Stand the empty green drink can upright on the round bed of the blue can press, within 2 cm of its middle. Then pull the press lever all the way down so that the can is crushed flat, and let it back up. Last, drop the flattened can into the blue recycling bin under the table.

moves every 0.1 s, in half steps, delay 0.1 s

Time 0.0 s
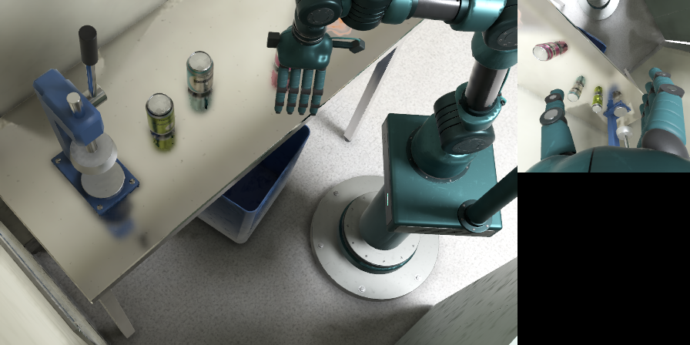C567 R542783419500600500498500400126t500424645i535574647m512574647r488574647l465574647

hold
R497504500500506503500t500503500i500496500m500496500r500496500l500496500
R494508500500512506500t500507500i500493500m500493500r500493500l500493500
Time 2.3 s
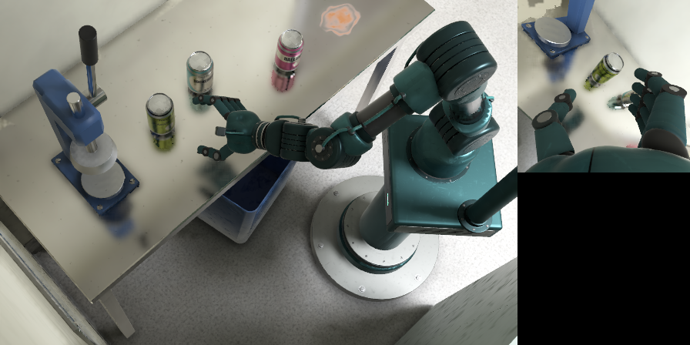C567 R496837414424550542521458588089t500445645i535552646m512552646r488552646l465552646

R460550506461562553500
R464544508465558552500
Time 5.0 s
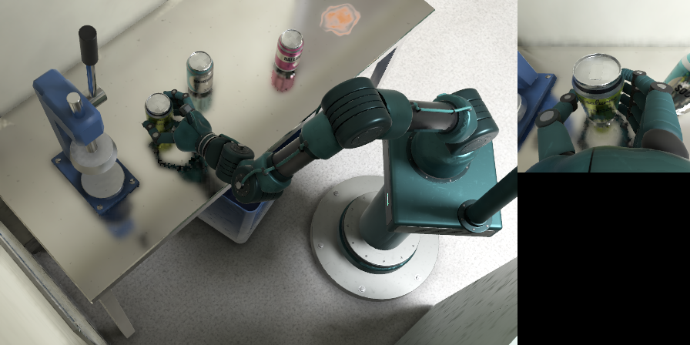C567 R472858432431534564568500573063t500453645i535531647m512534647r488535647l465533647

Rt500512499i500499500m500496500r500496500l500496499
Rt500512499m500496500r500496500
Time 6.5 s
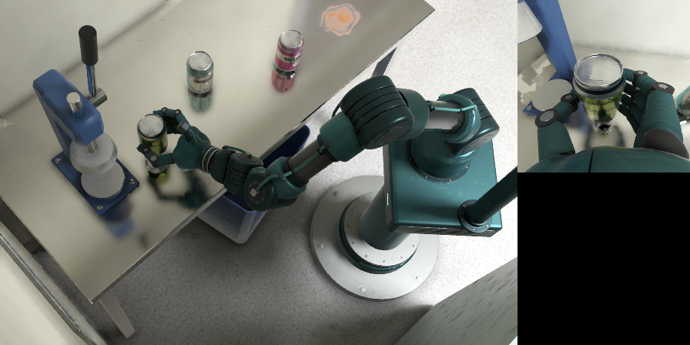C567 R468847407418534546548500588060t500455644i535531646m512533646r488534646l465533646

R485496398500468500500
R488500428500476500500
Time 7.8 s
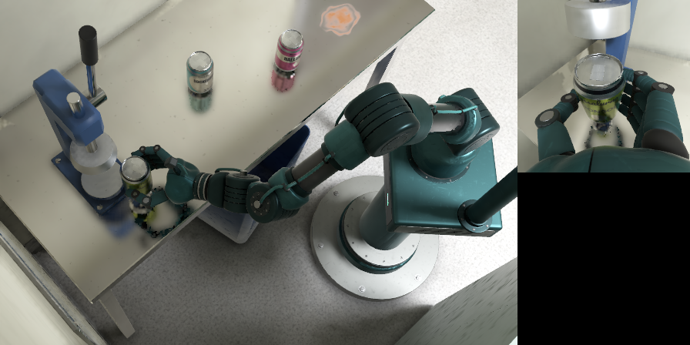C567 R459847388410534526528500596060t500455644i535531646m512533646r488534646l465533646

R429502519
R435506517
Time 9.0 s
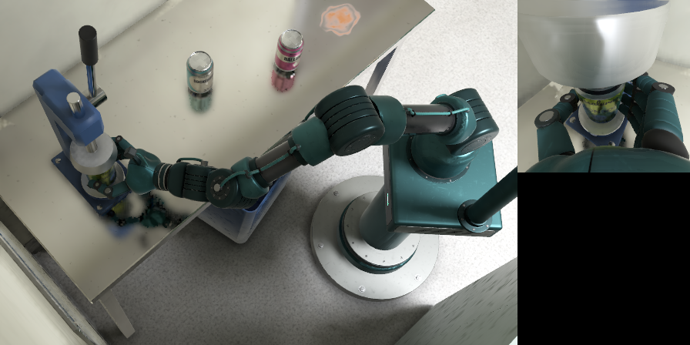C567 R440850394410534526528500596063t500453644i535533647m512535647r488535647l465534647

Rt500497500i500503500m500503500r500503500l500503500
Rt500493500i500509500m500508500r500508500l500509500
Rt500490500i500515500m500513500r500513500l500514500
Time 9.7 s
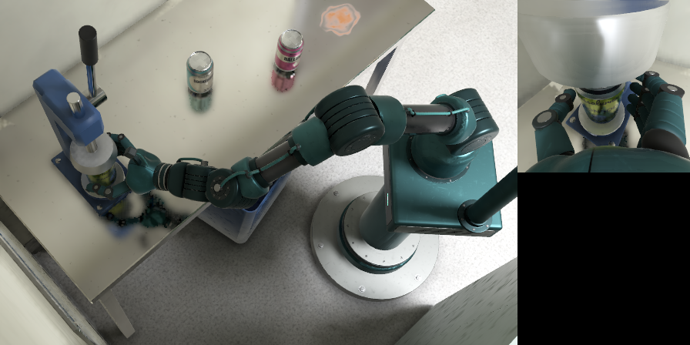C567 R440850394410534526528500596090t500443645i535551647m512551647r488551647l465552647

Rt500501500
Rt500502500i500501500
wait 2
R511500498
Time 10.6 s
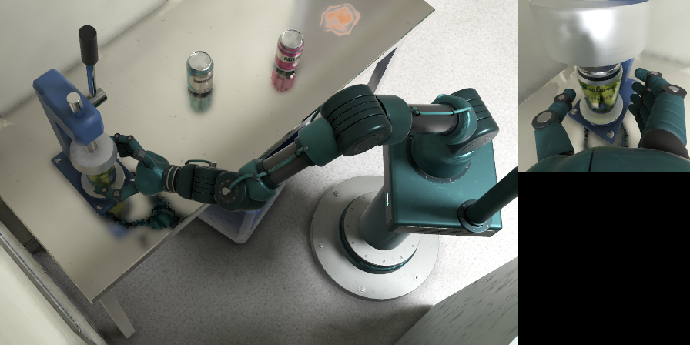C567 R449849391409534526527500596090t500444645i535553647m512552647r488553647l465553647

R583454488498492501500
R573426495500486503500
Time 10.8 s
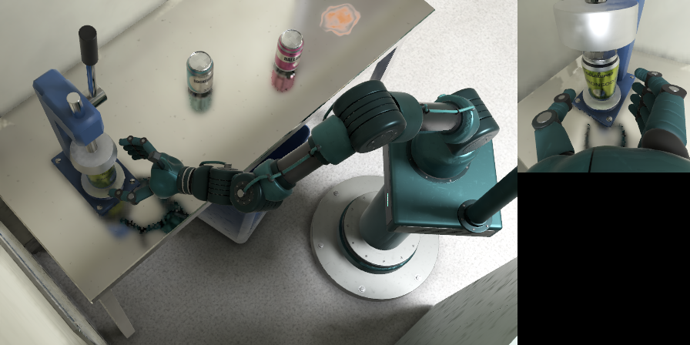C567 R457845389409534523524500597090t500444645i535553647m512552647r488553647l465553647

R555404508500480506500t500502500i500498500m500499500r500499500l500499500
R534382521498476507500t500505500i500495500m500495500r500495500l500495500
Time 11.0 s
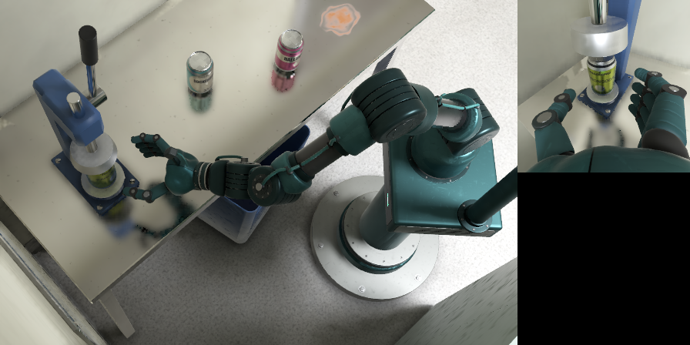C567 R463836390407532517518501598090t500444645i535553647m512552647r488553647l465553647

R520374525498474510500t500509500i500492500m500492500r500492500l500492500
R508368527501474513500t500511500i500490500m500489500r500490500l500489500
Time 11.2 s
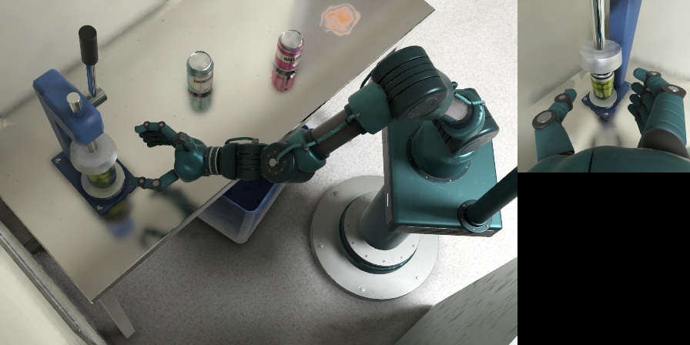C567 R466823392405529508509502600083t500448645i535549647m512549647r488549647l465549647

R504368529502474514500t500510500i500489500m500489500r500489500l500489500
R501366528500476516500i500495500m500495500r500490500l500495500
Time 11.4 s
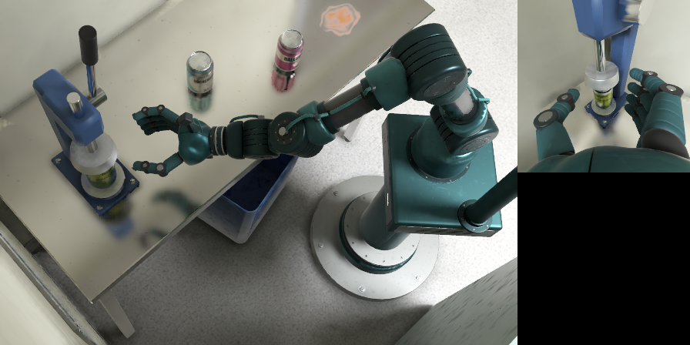C567 R466810394403524500500501600071t500453645i535542647m512542647r488543647l465542647

R499366530500476518500t500506500i500495500m500495500r500495500l500495500
R499368530500474518500t500506500i500496500m500496500r500496500l500496500
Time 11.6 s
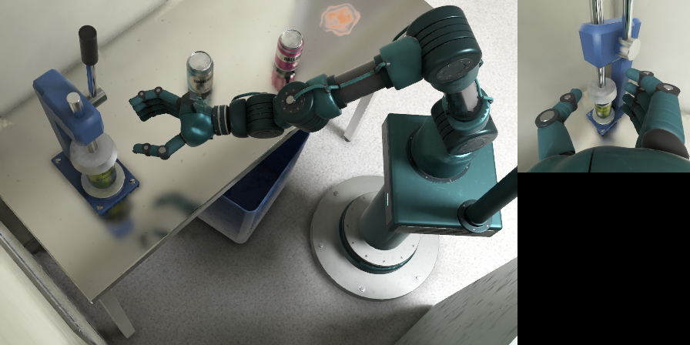C567 R466796397402518492492501600065t500456645i535540647m512540647r488538647l465540647

R498366531502474517500t500500499i500497500m500497500r500497500l500497500
R499368530503474519500t500508499i500494499m500494499r500494499l500494499
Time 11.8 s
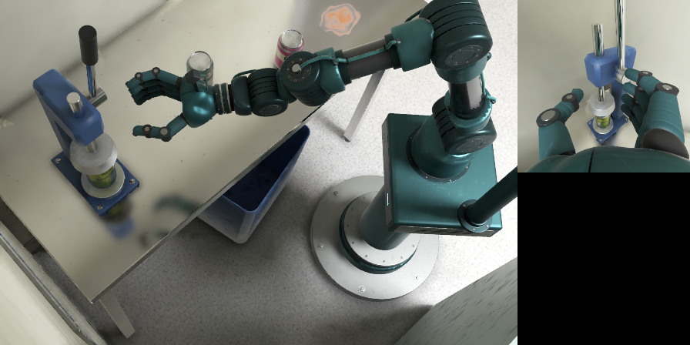C567 R466783400402512484484499599060t500458645i535537647m512537647r488537647l465537647

R497366530503472521500t500502500i500499500m500499500r500499500l500499500
R497368530503472521500t500503500i500499500m500499500r500499500l500499500
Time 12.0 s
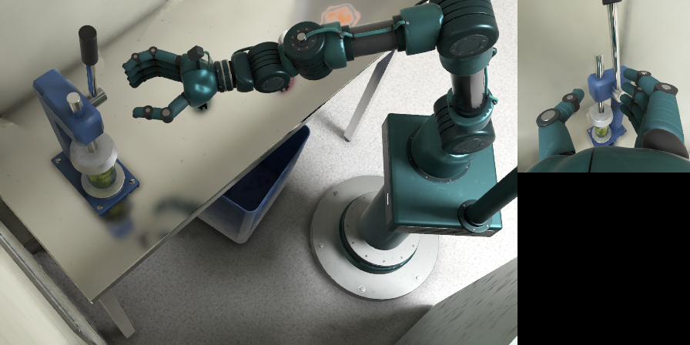C567 R466769403403506475475496597055t500460644i535535646m512535646r488534646l465535646

R494368527503472521500i500501500m500501500r500502500l500501500
R486376518504470523500m500501500
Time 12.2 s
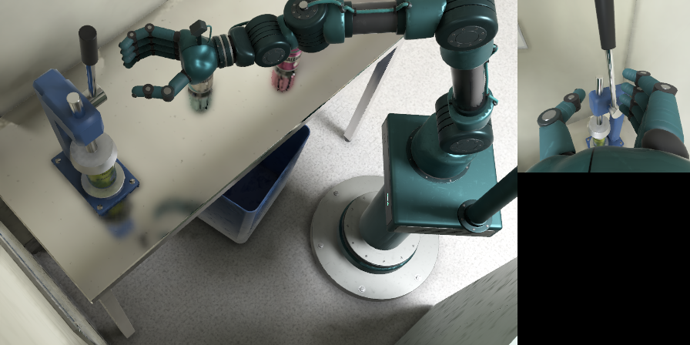C567 R466755405406499466466493594056t500461644i535535646m512535646r488535647l465535646

R474388510505470524500t500501500
R459410493504472520500
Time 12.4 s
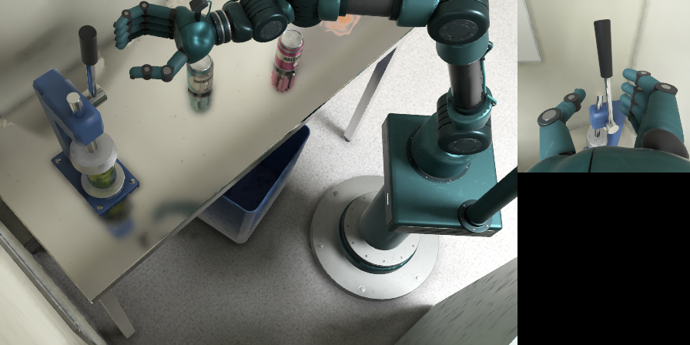C567 R464743406410493456457488590056t500461644i535536646m512536646r488536646l465536646

R444434475503478516500t500502500i500499500m500498500r500498500l500498500
R431460457501486510500t500505500i500495500m500495500r500495500l500495500
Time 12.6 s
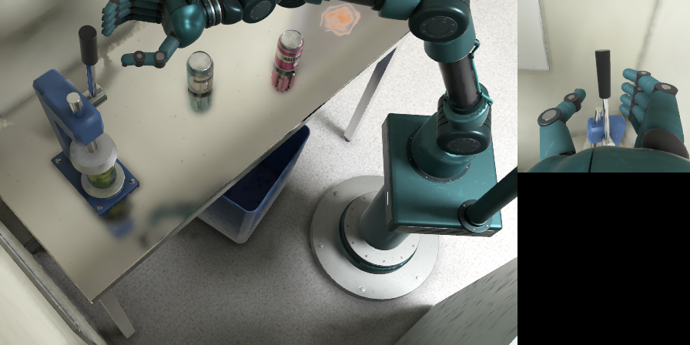C567 R459736404415489449451484586056t500461644i535536646m512536646r488536646l465536646

R426478446t500508500i500492500m500491500r500491500l500492500
R433490445500498503500t500511500i500489500m500489500r500489500l500489500
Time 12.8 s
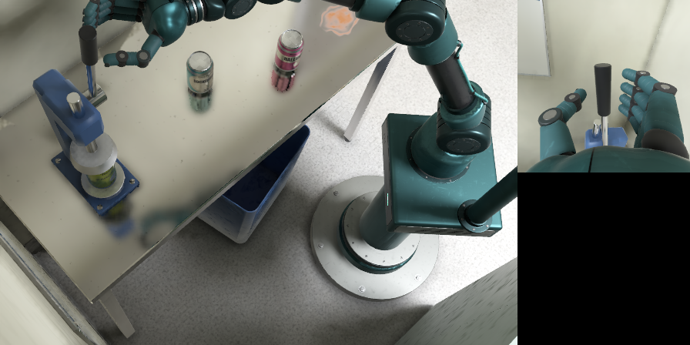C567 R451733399416488447449482584049t500464644i535532646m512532647r488532647l465532646

R445494450t500512500i500488500m500488500r500488500l500488500
R463496464498500501500t500512500i500488500m500488500r500488500l500488500
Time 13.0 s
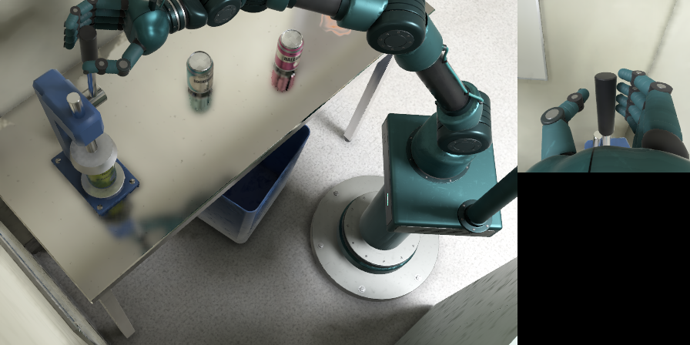C567 R445732394416488446449482584037t500470645i535525646m512525647r488525647l465525646

R478498474t500512500i500490500m500494500r500494500l500490500
R489500491t500507500i500495500m500495500r500495500l500495500
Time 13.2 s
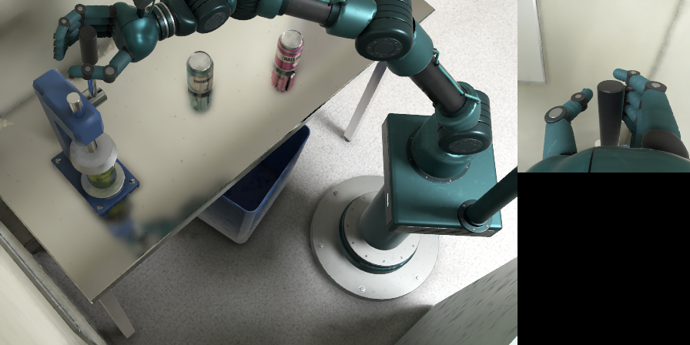C567 R443732392417487446449482584025t500476645i535519646m512519647r488519647l465518647

Rt500505500i500496500m500496500r500496500l500497500
Rt500501500i500500501m500499500r500499500l500499500
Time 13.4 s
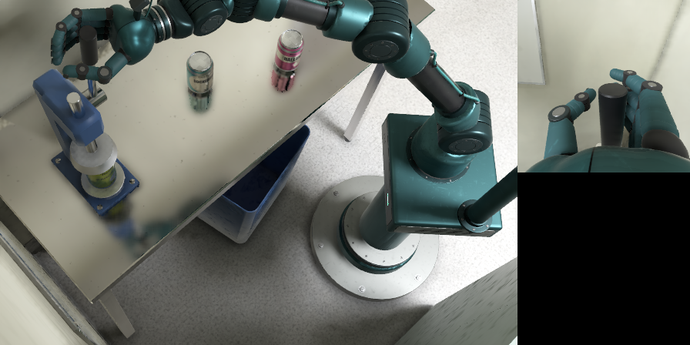C567 R442732391417487447449482584019t500479645i535516646m512517647r488517647l465516646

R500500500t500505498i500498499m500498499r500498499l500498499
Rt500502500i500499500m500499500r500499500l500499500
R503502495501500502500t500502500
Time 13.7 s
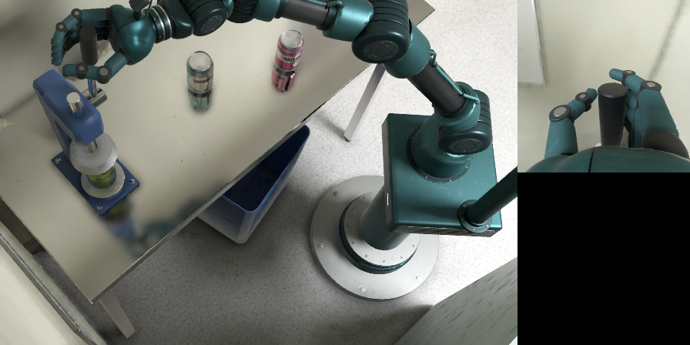C567 R442732391416487447449482584016t500481644i535515646m512516646r488516646l465515646

R509504486504498502500t500505499i500498500m500498500r500498500l500499500
R521508476511496504500t500509497i500496499m500496499r500496499l500496499
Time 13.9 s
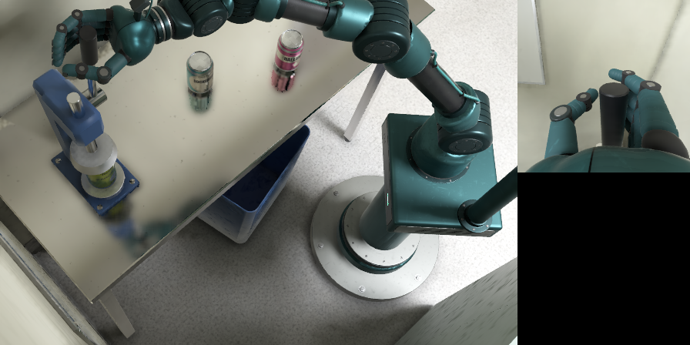C567 R443733390417487446449481584015t500482644i535515647m512515646r488515646l465515646

R532512467518496508500t500500501i500499500m500500501r500500501l500501500
R541520456525494510500t500499501i500501500m500501500r500501500l500501500
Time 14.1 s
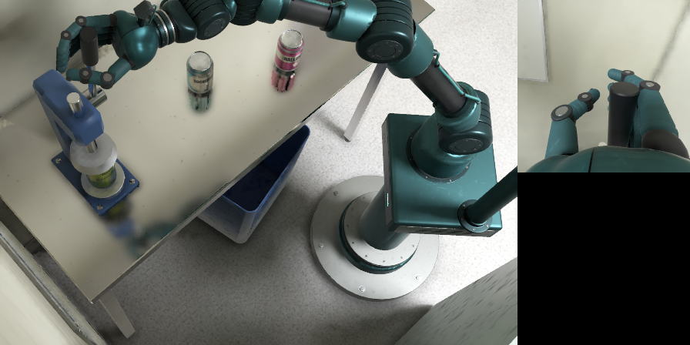C567 R446734387418488444448475582009t500486643i535514646m512514646r488514646l465513646

R547528448530492513500l500502501
R549534446532490515500m500501500r500501500
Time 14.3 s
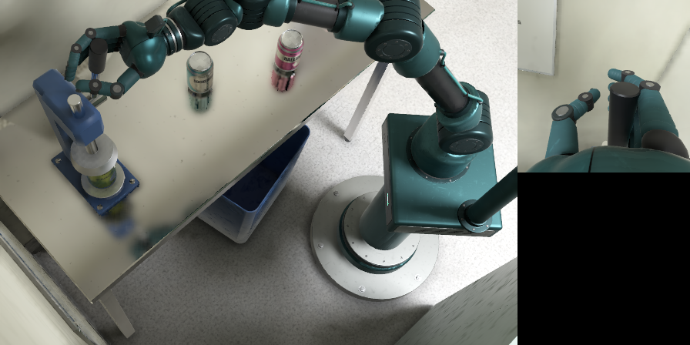C567 R450736382420490441447465577013t500484644i535515646m512515647r488515647l465515646

R549538446531490518500
R549544446533492519500
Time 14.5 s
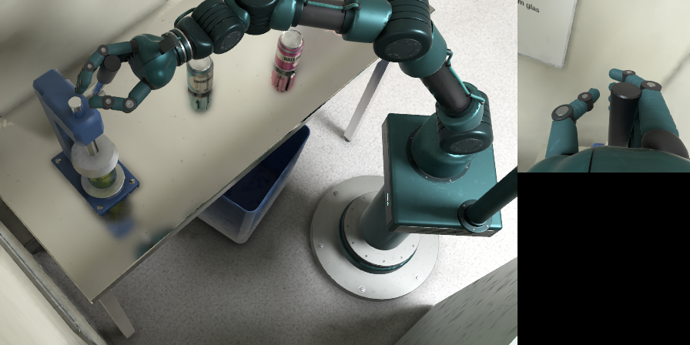C567 R455740377422492437447454571014t500484644i535516647m512516647r488516647l465516647

R549552446534492521500i500499500m500499500l500499500
R552562444537492521500
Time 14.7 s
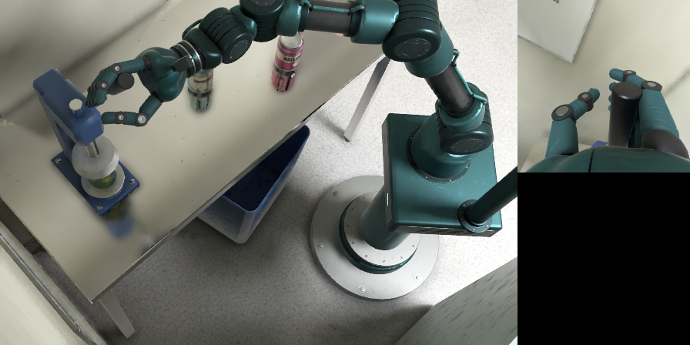C567 R460744374425495434448443564015t500484644i535519647m512518647r488517647l465516647

R555578436539494527500i500495500r500498500
R553582445542494530500i500496500m500497500
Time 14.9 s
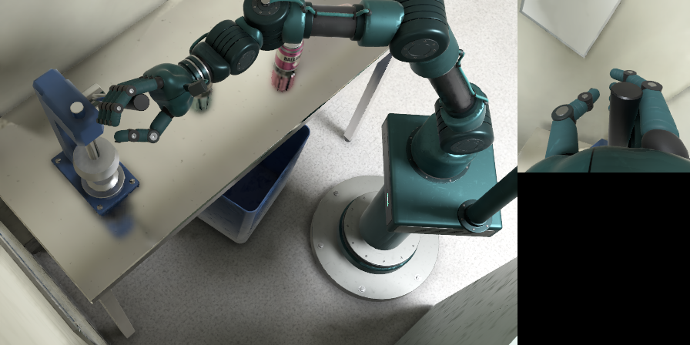C567 R465751367427497432453431554014t500484644i535517647m512516647r488516647l465515647

R546592449542494530500
R540598454542496530500
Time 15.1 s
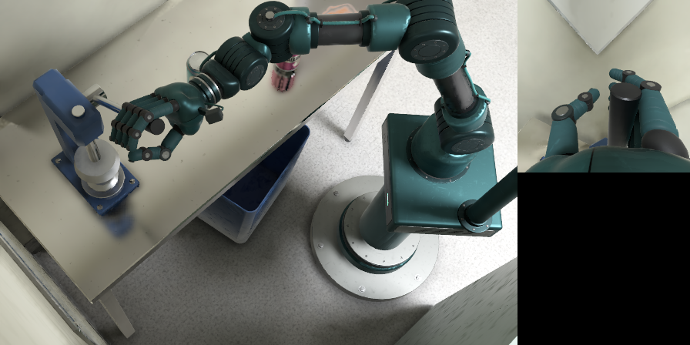C567 R470760362428500430459419542013t500484644i535516647m512515647r488515647l465515647

R535604461542496530500i500497499m500498499r500499499
R529606469542498530500
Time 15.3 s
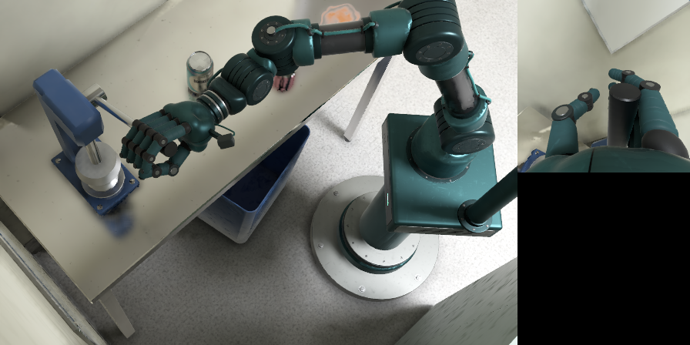C567 R474770359429502429468410530013t500484644i535515647m512515647r488515647l465515647

R520606477541498528500
R514606482539498527500r500499500
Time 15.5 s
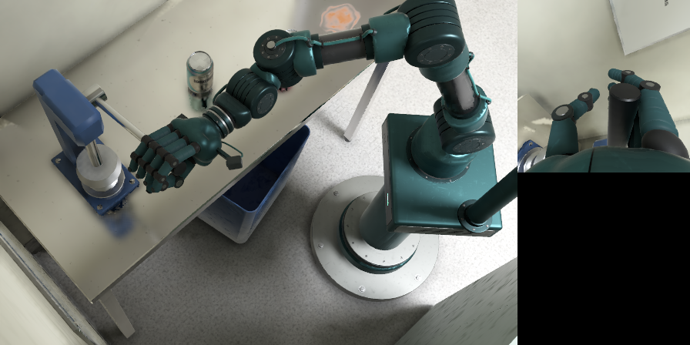C567 R476780356429505430476404517012t500484644i535514646m512514646r488515646l465515647

R508598491538500522500l500500499
R503586495533500519500
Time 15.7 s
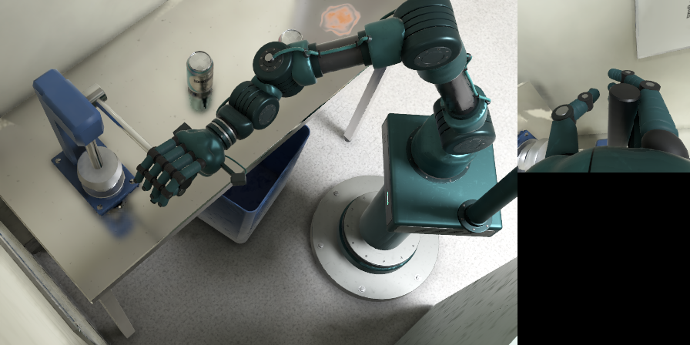C567 R477789356429508430484401504012t500484644i535514646m512514646r488514646l465515647

R500574497529500517500
R497562500523500514500m500500501
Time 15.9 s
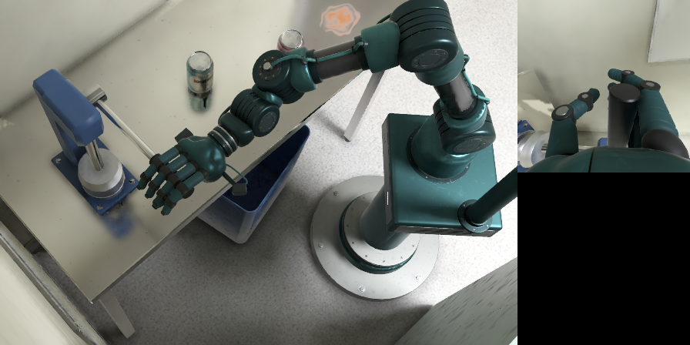C567 R477796355429511431490401494012t500484644i535514646m512514646r488514646l465515646

R496550501519502510500i500499500r500500501
R496540501515502508500l500500501
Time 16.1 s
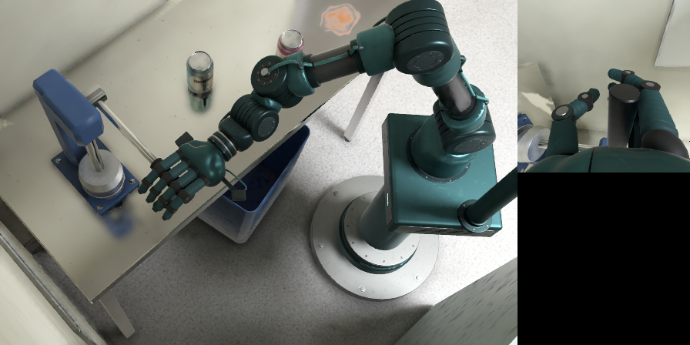C567 R477801356428513432494401488013t500484644i535514646m512515647r488515647l465515646

R496534501514502507500
R496528501510500505500m500499499
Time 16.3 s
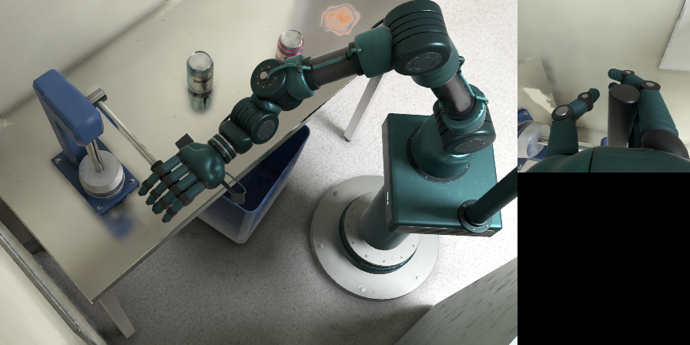C567 R477804356427515433496402483013t500484644i535515647m512515647r488515647l465515647

R496522501507500505500
R496518501505502503500r500500499
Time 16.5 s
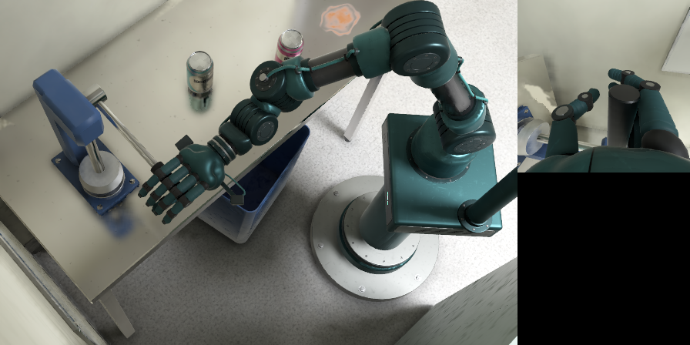C567 R477805356427515433497402481013t500484644i535515647m512515647r488515647l465515647

hold
Rr500499499
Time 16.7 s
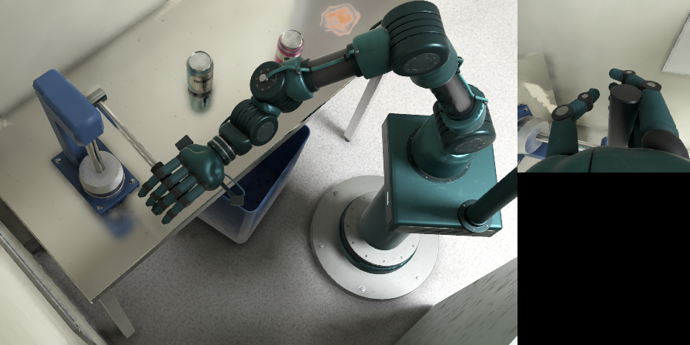C567 R477806357427516434497402480014t500484644i535517647m512516647r488516647l465515647

hold
Ri500496499
R497510497m500497499l500499499
